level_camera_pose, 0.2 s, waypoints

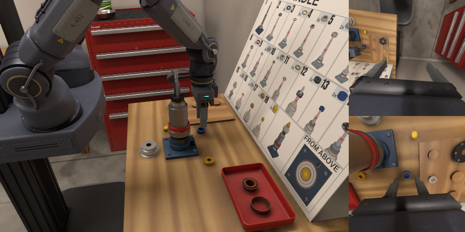R 63 431 691, -1 100 0, -12 0 99, 44. L -27 140 1022, 0 100 0, -14 0 99, 110. Base. Camera 481, -3 52 86, 100 5 0
R516608423499600500488500599044 L493535506500600500486500599110 B500500500

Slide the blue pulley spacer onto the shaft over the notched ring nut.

hold
